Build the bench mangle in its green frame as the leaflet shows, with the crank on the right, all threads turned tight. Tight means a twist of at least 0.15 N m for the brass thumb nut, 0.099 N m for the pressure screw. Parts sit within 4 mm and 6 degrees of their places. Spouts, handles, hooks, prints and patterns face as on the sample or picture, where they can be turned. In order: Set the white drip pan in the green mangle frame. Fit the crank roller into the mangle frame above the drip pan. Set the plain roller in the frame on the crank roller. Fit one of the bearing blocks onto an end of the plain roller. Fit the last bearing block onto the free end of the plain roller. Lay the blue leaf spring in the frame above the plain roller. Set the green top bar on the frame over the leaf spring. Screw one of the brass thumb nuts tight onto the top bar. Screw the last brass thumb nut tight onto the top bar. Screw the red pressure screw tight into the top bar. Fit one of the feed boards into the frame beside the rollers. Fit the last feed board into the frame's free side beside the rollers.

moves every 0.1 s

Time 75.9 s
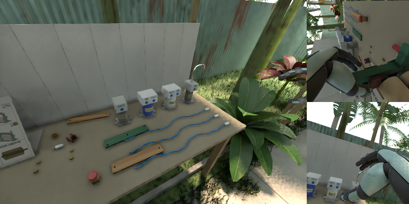C536 R598544326435562543496440580062t513502604i517577606m503576605e628590245 L349599268470572563411502455043t512489605i518433606m503433605e383586179

L516465476501499499500
L521460480502497498500e511490482
L525463500504494496500e506501494
L526471524506492495500
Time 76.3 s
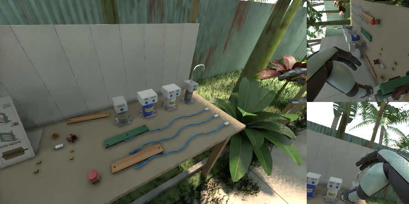C536 R598544327435562544496440580062t513502604i517577606m503576605e628590246 L359582264468570563414507449048t512491605i518430606m503430605e387582173

L520483543506490495500
L513495553506487496500
L506504556506483497500
L503510555505480498500
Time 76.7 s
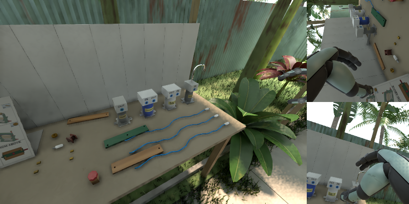C536 R598544327435562543496440580062t513502604i517577606m503576605e628590245 L364581287458568560429516432048t512491605i518430606m503430605e381584181

L508518552503481500500e483503530
L515525548501484501500e484507536
L519528546500487501500e486512541
L520530544499490501500e491519547
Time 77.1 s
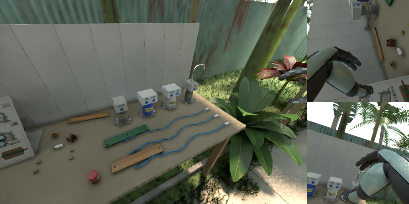C536 R598544326435562543496440580062t513502604i517577606m503576605e628590245 L370592307445567549446516417048t512491605i518430606m503430605e374586196

L521531543498491501500e496524551
L522532543498492501500e501527553
L523532542497492501500e508530554
L523532542497493501500e515531554
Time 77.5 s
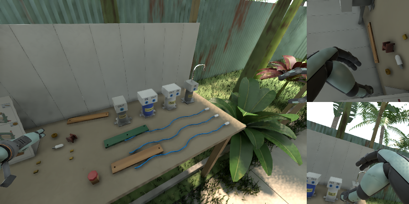C536 R598544326435562543496440580062t513502604i517577606m503576605e628590245 L380607326438568539457512411048t512491605i518430606m503430605e374598219

L523532542497493501500e521530552
L524533541496493501500e527529551
L523532540496493501500
L521531538496493501500
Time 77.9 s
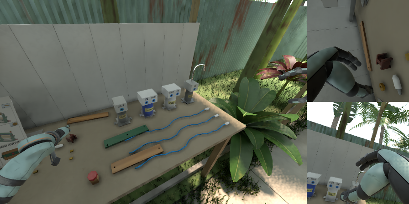C536 R598544326435562543496440580062t513502604i517577606m503576605e628590245 L389622344433569528467506406048t512491605i518430606m503430605e385610241

L517527532496493500500
L512523525496494500500
L507516517496495500500
L502509509497497500500
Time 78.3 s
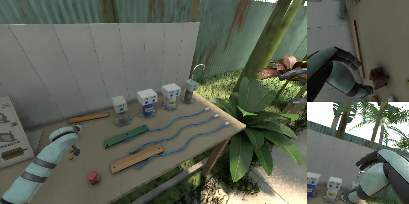C536 R598544326435562543496440580062t513502604i517577606m503576605e628590245 L393631353431571517476500403048t512491605i518430606m503430605e396614254

L500504503
hold
L500499500500500500500
hold
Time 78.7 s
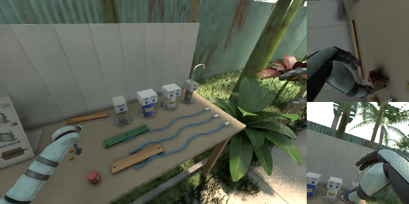C536 R598544326435562543496440580062t513502604i517577606m503576605e628590245 L394632354431571517476500403048t512491605i518430606m503430605e397614256

L499500499
L495504500
L490508501
L486512502
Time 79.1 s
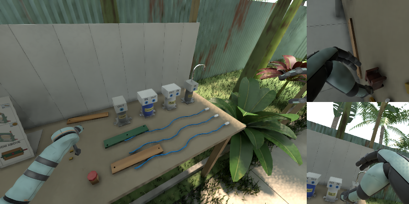C536 R598544326435562543496440580062t513502604i517577606m503576605e628590245 L391635355431571517476500403048t512491605i518430606m503430605e396614256

L484514502
L486512502
L489509502501500500500
hold
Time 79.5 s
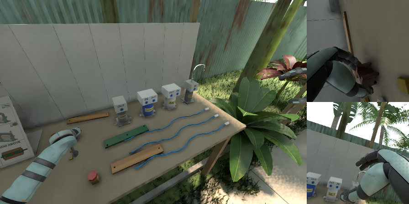C536 R598544326435562543496440580062t513502604i517577606m503576605e628590245 L386640356431571517476500403048t512491605i518430606m503430605e395613255

L498500499
hold
Lt500494500i500505500m500505500
Lt500488500i500511500m500511500
Lt500488500i500512500m500512500
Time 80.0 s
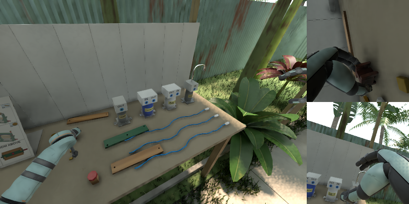C536 R598544326435562543496440580062t513502604i517577606m503576605e628590245 L385640356431570517476500403040t512487605i518434606m503434605e395613255

Lt500497500i500502500m500501500
Lt501492498i500504499m500501499
Lt501485497i499507498m500503499
Lt501484496i499510498m500505499
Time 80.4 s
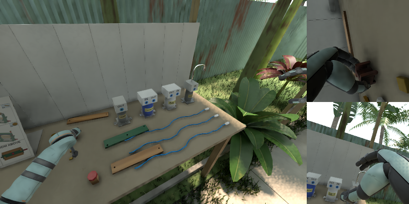C536 R598544326435562543496440580062t513502604i517577606m503576605e628590245 L385640356431570517476500403029t513480604i518439605m503438605e395613255

Lt501485496i499511497m500507498
Lt501485496i500512497
hold
Lt501484496m501506499
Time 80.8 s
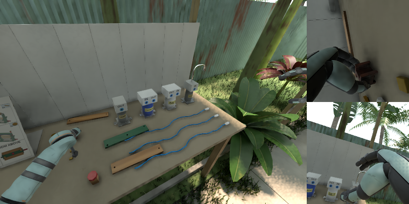C536 R598544326435562543496440580062t513502604i517577606m503576605e628590245 L385640356431570517476500403029t513481604i518440605m503439605e395613255

L500495499
L500488499
L501482499500502500500
L504478499502506501500
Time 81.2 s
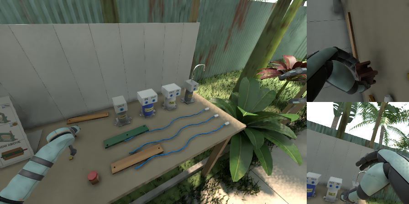C536 R598544326435562543496440580062t513502604i517577606m503576605e628590245 L386636356431570518475500403029t513481604i518440605m504439605e394612255

L509475498503511502500
L517474498504516501500
L525471498504519501500
L533468499504521501500
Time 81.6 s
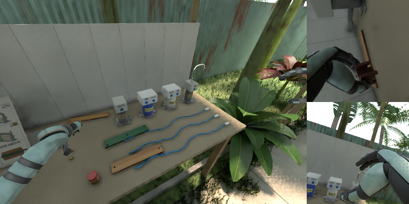C536 R598544326435562543496440580062t513502604i517577606m503576605e628590245 L395623356437567540451505413029t512481604i518440605m504439605e388608252

L538466500504523500500
L541464499504523500500
L541464499503522499500
L541464500502522499500
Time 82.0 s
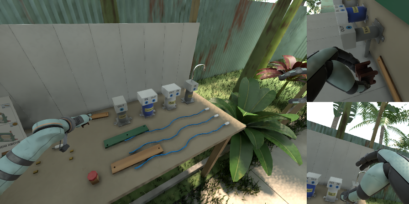C536 R598544326435562543496440580062t513502604i517577606m503576605e628590245 L414607357454564562425509435029t512481604i518440605m504439605e382600254

L542464500502523499500
L542464500501523499500
L541464500500522499500
L541464500499522500500
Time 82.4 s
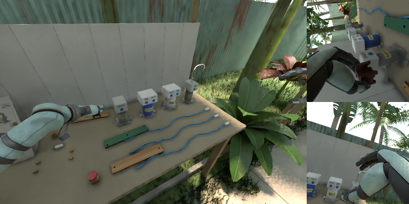C536 R598544326435562543496440580062t513502604i517577606m503576605e628590245 L433592358477564574407510463029t512481604i518440605m504439605e380589262

L542464501498523500500
L542463501498524501500
L541464500498524501500
L541466500497524502500
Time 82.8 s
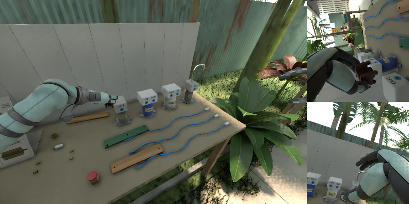C536 R598544326435562543496440580062t513502604i517577606m503576605e628590245 L453577358503566575400507498029t512481604i518440605m504439605e384577274

L538468500497522503500
L533471499498519503500
L528475499498516503500
L522478499498512503500
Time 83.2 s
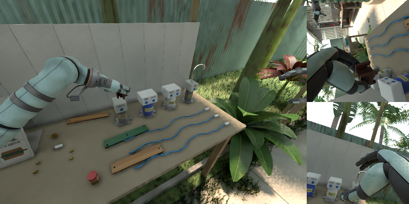C536 R598544326435562543496440580062t513502604i517577606m503576605e628590245 L467566358519569569403502525029t512481604i518440605m504439605e393568286

L516483498499508502500
L511488498500505501500
L506492498500503501500
hold
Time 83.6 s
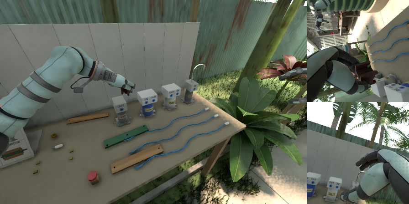C536 R598544326435562543496440580062t513502604i517577606m503576605e628590245 L472562358522570567405499532029t512481604i518440605m504439605e398564291

hold
hold
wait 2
B500505505
Lt502484496i499510498m499507498 B499513514
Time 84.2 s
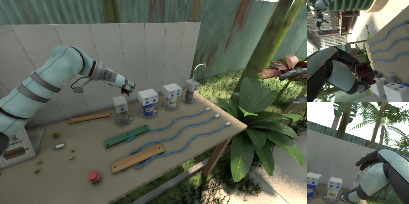C536 R598545326434562543497440580062t513502604i517577606m503576605e627590244 L472562358522571567405499532029t512481604i518440605m504439605e398564291

B497523524
B496532534
B495540543
B494547550
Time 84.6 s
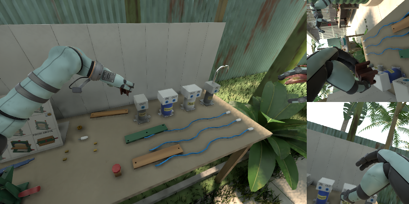C536 R597544326435562543496440580062t513502604i517577606m503576605e630589242 L471562358522570567405500532029t513481604i517440605m503440605e401564292

B493554557
B492559563
B492562567
B491565570
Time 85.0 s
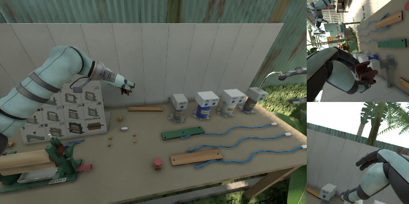C536 R598544326435562543496440580062t513502604i517577606m503576605e632589241 L472562358522570567405500532029t513481604i517440605m503440605e403564293

B490566571
B490566571
B491565570
B491563567
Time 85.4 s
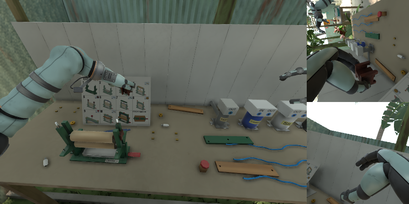C536 R599544326435562543496440580062t513502604i517577606m503576605e632590241 L472562358522570567405500532029t513481604i517440605m503440605e404563293

B492558562
B493553557
Lt500484496i500511498m501506498 B494547550
B495540542
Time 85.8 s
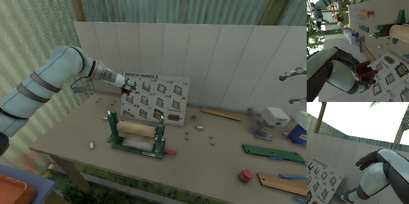C536 R599544326435562543496440580062t513502604i517577606m503576605e632590243 L472562358523570567405500532029t513481604i518440605m503440605e403564292

B496531533
B497522524
B499513514
hold
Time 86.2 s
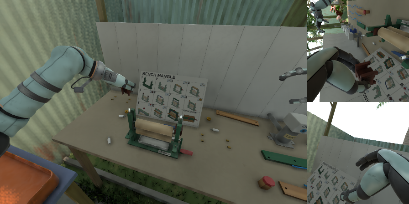C536 R599544326435562544496440580062t513502604i517577606m503576605e629590245 L473562358523570568405500532029t512481604i518440606m503440605e400564291

hold
hold
hold
hold
